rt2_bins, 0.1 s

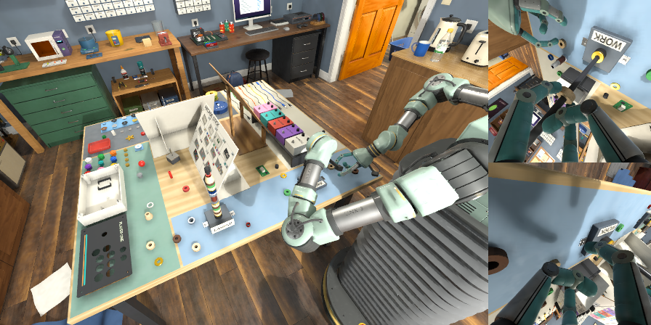R 429 56 42, 29 62 -73, 31 67 68, 50, tips 0 29 102, 31 17 147, -31 18 147. L 447 206 189, 46 -46 -76, -54 53 -65, 35, tips 0 -29 103, 21 -10 148, -22 -11 148. Base. Camera -76 753 857, 66 -27 -70, -42 -90 -5

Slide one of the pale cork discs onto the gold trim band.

0 128 128 128 128 128 128 165 128 128 128 128 128 128 128 128 128 128 128 112 128 128 128 218 128 128 128 128 128 128 128 128 128 128 128 128
